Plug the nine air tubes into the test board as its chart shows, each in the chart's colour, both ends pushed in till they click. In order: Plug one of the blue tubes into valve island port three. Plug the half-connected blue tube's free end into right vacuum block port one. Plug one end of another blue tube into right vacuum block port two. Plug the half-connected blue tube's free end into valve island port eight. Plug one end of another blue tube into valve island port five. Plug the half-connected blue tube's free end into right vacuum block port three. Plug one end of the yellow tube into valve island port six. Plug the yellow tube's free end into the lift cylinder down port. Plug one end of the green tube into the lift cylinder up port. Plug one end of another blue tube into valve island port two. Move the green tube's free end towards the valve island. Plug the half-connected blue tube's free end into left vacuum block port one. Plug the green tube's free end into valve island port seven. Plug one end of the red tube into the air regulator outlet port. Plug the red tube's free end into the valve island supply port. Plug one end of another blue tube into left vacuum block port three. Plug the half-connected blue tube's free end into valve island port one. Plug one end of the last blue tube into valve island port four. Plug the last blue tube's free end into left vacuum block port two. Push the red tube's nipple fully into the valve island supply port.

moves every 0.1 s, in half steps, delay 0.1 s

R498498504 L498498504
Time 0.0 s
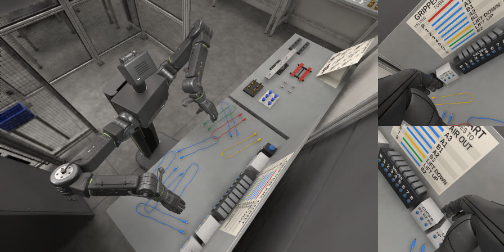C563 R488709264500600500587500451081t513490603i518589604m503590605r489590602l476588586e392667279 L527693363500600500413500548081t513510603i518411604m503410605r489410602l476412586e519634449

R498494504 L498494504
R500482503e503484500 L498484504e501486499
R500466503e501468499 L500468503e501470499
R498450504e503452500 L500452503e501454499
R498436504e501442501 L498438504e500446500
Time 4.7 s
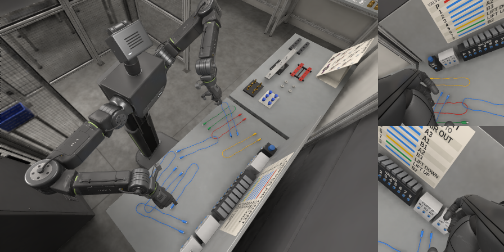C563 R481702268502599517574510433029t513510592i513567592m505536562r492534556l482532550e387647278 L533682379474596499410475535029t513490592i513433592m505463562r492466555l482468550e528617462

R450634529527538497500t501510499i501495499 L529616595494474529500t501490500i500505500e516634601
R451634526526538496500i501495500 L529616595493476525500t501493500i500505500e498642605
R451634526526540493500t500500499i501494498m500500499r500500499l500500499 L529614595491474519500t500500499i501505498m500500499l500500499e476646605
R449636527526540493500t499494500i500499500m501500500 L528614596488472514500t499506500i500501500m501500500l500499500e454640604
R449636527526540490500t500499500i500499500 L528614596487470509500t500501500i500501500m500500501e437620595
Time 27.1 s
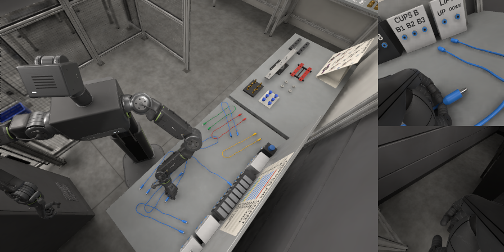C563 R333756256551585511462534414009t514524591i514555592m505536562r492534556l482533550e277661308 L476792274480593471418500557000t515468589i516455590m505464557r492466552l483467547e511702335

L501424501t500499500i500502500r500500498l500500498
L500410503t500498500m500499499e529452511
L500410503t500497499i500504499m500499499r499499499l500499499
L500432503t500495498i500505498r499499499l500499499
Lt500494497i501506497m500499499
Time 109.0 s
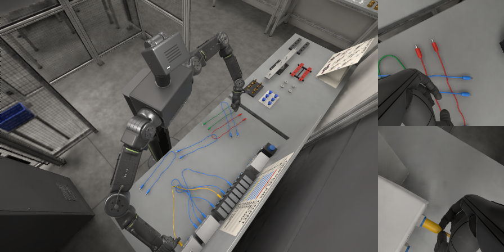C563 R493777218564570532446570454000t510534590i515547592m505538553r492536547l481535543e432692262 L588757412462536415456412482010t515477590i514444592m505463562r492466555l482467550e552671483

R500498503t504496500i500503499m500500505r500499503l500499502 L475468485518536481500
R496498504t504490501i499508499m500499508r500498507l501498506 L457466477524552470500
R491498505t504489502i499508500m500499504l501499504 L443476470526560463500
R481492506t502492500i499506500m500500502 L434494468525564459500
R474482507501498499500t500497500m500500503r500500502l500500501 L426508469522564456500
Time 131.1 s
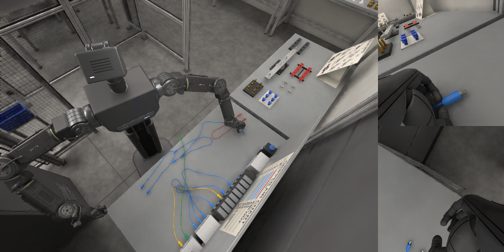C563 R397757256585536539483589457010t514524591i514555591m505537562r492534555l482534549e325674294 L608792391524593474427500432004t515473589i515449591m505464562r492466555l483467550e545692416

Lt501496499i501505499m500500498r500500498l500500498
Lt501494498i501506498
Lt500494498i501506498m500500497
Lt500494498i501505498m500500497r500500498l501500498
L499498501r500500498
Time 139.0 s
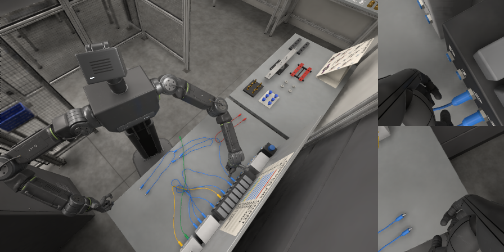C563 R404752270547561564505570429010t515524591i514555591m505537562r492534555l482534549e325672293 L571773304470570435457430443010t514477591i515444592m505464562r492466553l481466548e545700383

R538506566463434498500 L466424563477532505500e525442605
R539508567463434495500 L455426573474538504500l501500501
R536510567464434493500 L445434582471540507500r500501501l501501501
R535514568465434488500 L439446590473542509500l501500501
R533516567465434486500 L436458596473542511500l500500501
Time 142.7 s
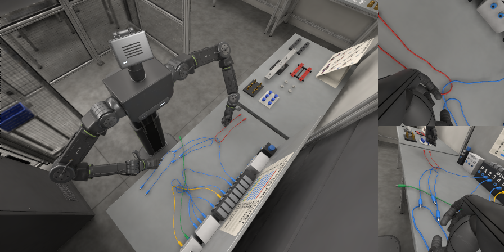C563 R458765328497593536600500509010t515524591i514555591m505537562r492534555l482534549e369695296 L567757390439536430454412495010t514476591i515444592m505464562r492467556l482467550e551672469

B487553570
B488549564
B490542556
B492533544
B495523530
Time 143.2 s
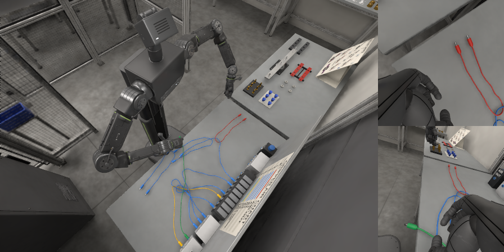C563 R488765360488593534594500534010t515524591i514555591m505537562r492534555l482534549e410695306 L579757447458536417456411484010t514476591i515444592m505464562r492467556l482467550e544672519

B498512515
hold
hold
hold
hold
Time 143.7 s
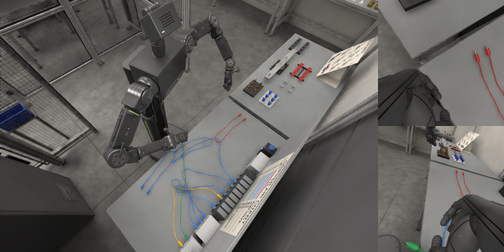C563 R493766367486593533592500539010t515524591i514555591m505537562r492534555l482534549e419694309 L579757459463536414457412481010t514476591i515444592m505464562r492467556l482467550e540672530

hold
hold
hold
hold
R497504497
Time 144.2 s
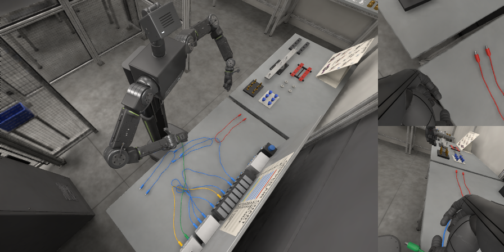C563 R494765368486593533592500539010t515524591i514555591m505537562r492534555l482534549e420695309 L579757459463536414457412482010t514476591i515444592m505464562r492467556l482467550e540672530

R501526501
R503554506
R504586507
R504600504
R500578503
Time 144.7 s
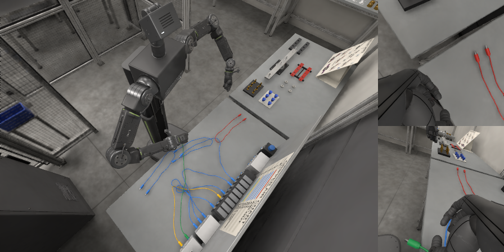C563 R494773368486593533592500539010t515524591i514555591m505537562r492534555l482534549e421700311 L579757459463536414457412481010t514476591i515444592m505464562r492467556l482467550e540672530

R499544501
R497516500
hold
hold
hold
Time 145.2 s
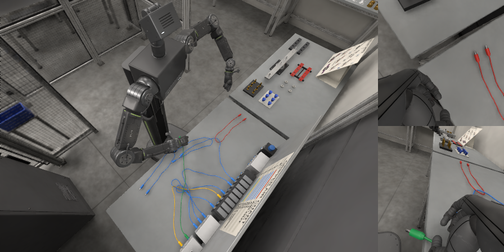C563 R494783368486593533592500539010t515524591i514555591m505537562r492534555l482534549e423705314 L579757459463536414457412481010t514476591i515444592m505464562r492467556l482467550e540672530

R496516504493494495500t500501500l501499501
R492532510486488494500t500502499i500497499m500500499l501499500
R491540511486488494500t500501500i500498500m499500500
R491538508487490495500t500501500
R494534505t500504499i500496499m500500499r500500499l500500499
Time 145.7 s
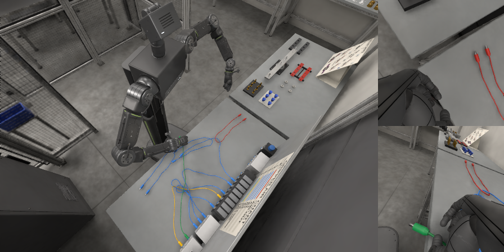C563 R494788369487595527590500544008t515525590i515553591m505537562r492534555l483533550e423708316 L579757459463536414457412481010t514476591i515444592m505464562r492467556l482467550e540672530

R496530501t500499500i500499500m500500501r500500501l500500501
Rt500502499i500497499m501500500r500500499l500501500
R499510499t500500501i500501501m500500501r500500501l500500501
Rt500501500i500498500r500500499
Rt500504499i501495499m500500498r500500498l500500498
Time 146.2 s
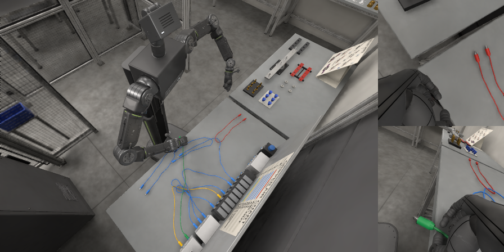C563 R493792370487596524589500545005t515527589i515551591m505537562r492534555l482533550e424710318 L579757459463536414457412481010t514476591i515444592m505464562r492467556l482467550e540672530

Rt500507497i501492497m500500497
Rr500500497l501500498
R497494500t500506499i501495499m500500497l501500498
R496478498r500500498
R489462491500502500500t501505499i501496499m500500497r500500498l500500498
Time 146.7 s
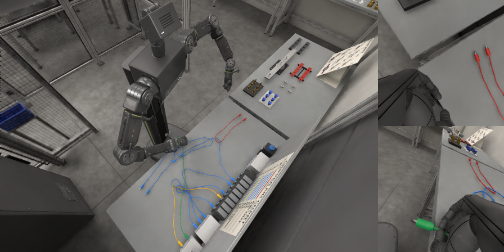C563 R493792370487596524589500545000t515532588i516545590m505537558r492534552l483533547e424710318 L579757459463536414457412481010t514476591i515444592m505464562r492467556l482467550e540672530

R476452476500506500500t500503499i500497499r500500498l500500498
R459456461500516500500t500502500i500498500m500500497r500500498
R449470446501530499500i500497499r500501498l500501498
R442482439501542499500t501504499i501496498
R439490436500548500500t501505498i501495498m500501499
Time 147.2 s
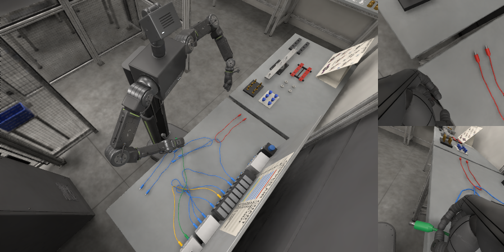C563 R488784363490596525594500535000t515532589i516545591m505537554r492534549l482534544e418702314 L579757459463536414457412481010t514476591i515444592m505464562r492467556l482467550e540672530

R441492435500550500500t501506497i501494497m500501499r500501499l500501499
R445494434500550500500t501507497i501493496m500501499
R455494430500552500500i501493496
R468492426500552500500t501508496r499501499
R481492423499552501500
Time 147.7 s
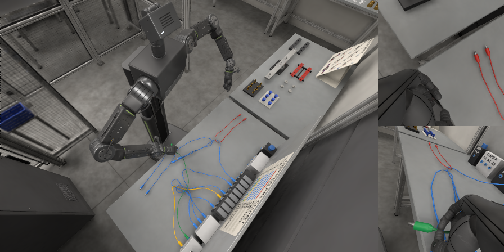C563 R478782349500596528600500501000t515533590i516545591m505538553r492535548l482535543e404692317 L579757459463536414457412481010t514476591i515444592m505464562r492467556l482467550e540672530

R488492419497552500500i501492496
R493492418497552500500
R491492416497554500500
R493492418499554501500
R493492418499554501500
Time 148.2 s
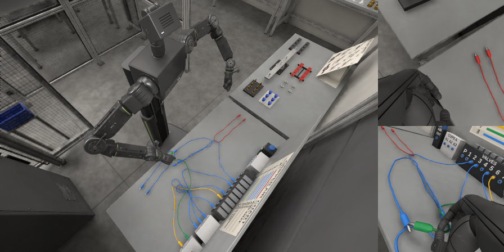C563 R476780333510596526594500465000t515533590i516545592m505538553r491536547l482535543e393691326 L579757459463536414457412481010t514476591i515444592m505464562r492467556l482467550e540672530

R495492432500544500500
R495496456499530499500
hold
Rt501506497i501495497
Rt500504498i500497498
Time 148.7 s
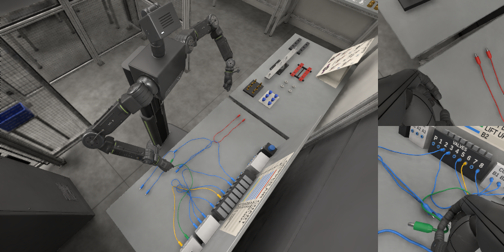C563 R476779323516596523583500444000t515533590i516545592m505538553r491536547l482535543e389695335 L579757459463536414457412481010t514476591i515444592m505464562r492467556l482467550e540672530

Rm500500501r500500501
Ri501496498l500500501
hold
hold
hold
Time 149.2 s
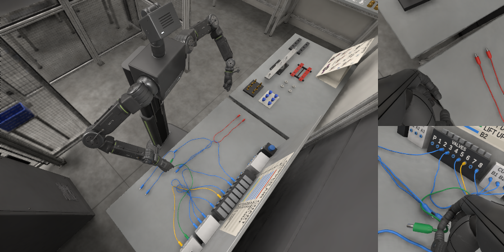C563 R476779322516596523583500444000t515532590i516545592m505538554r491536548l482535544e389695335 L579757459463536414457412481010t514476591i515444592m505464562r492467556l482467550e540672530

hold
R515480489506520500500m500499501
R531460477508542500500
R550450463511560498500
R560454453513570496500
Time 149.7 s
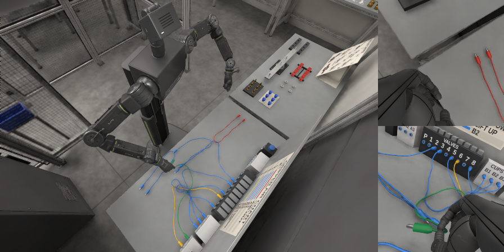C563 R479776320519595523575502433000t515532590i516545592m505537555r491536548l482535544e388698338 L579757459463536414457412481010t514476591i515444592m505464562r492467556l482467550e540672530

R571464447514574495500t501505497i501495497m500501499
R575474443515576492500t501506497i501494497r500500499l500500499
R579482442513576491500t501507497i501493496
R581488440512576489500t501508496m500500499e617606543
R582494442512576489500i501492495
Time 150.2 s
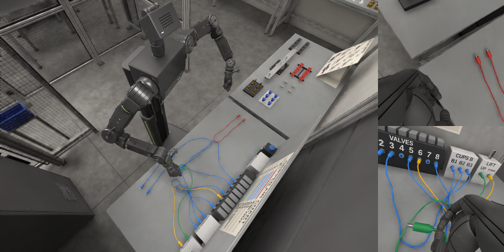C563 R494770309534592519532508405000t515533590i516545592m505538554r491536547l481535543e399719351 L579757459463536414457412481010t514476591i515444592m505464562r492467556l482467550e540672530

R582496442511576488500t501509495
R582500442508576488500
R582504442506576486500
R582508445505576487500e645534509
R582510445504576486500e638518491
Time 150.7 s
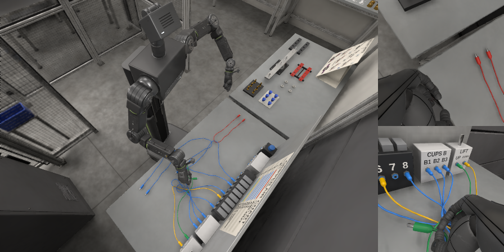C563 R511769296548587503480515403000t515533590i516545592m505538553r491536547l481535543e427736358 L579757459463536414457412481010t514476591i515444592m505464562r492467556l482467550e540672530

R582514442501576486500r500501499e638506488
R579516442499576484500e643496492
R574520444498572486500
R568524450496566487500
R559524455496552490500
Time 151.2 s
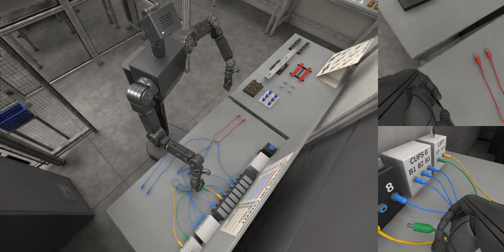C563 R528773284552582478436521426000t514533590i516545592m505538553r491536547l481535543e456737357 L579757459463536414457412481010t514476591i515444592m505464562r492467556l482467550e540672530

R550524460496540493500
R540522464496524496500
R533520468497514497500
R521512476
hold
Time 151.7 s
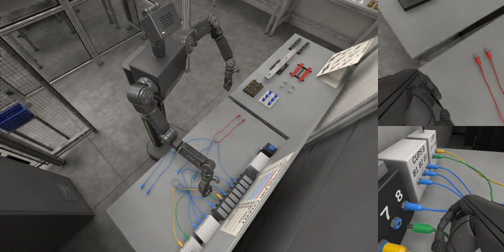C563 R538778276549579465422523442000t514533590i516545592m505538553r491536547l481535543e475732352 L579757459463536414457412481010t514476591i515444592m505464562r492467556l482467550e540672530

hold
Rt501506497i501494497m500500499
R497500500t501504498i501496498
Rm500500501r500499501
Rl501500501
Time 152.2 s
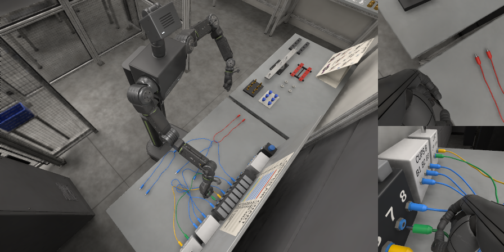C563 R539778275549579464421523443000t515533590i516545592m505538552r491536547l481535543e477730351 L579757459463536414457412481010t514476591i515444592m505464562r492467556l482467550e540672530

Ri500496498m500500502
Rr500500501
hold
hold
R499498499501504499500
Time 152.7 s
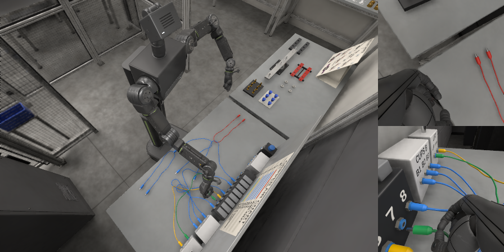C563 R539778275549579464421523443000t514533590i516545592m505538554r492536548l482535544e477730351 L579757459463536414457412481010t514476591i515444592m505464562r492467556l482467550e540672530

R500498497501510499500
R502498496501512499500
R503498494500512500500
R506498492500508500500
R508498490
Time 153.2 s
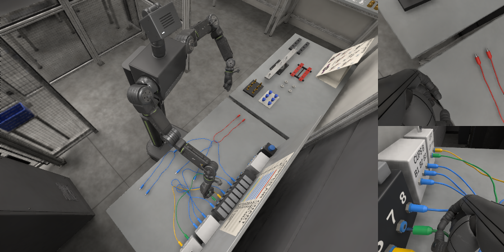C563 R539778274547579462418524448000t514533590i516545592m505538554r492536548l482535544e479729350 L579757459463536414457412481010t514476591i515444592m505464562r492467556l482467550e540672530

R511498488
R511498485
Rt501505498i501495497
R508498490t501506497i501494497m500500499
Rt501507497r500500499l500500499
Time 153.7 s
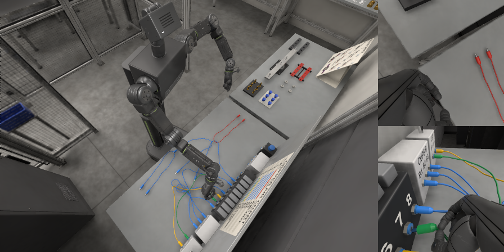C563 R541778272547579461417523449000t514533590i516545592m505538554r492536548l482535544e482726348 L579757459463536414457412481010t514476591i515444592m505464562r492467556l482467550e540672530

Rt501507496i501493496
Rt502508496i502492495m500500499r500501499
hold
hold
R493500504
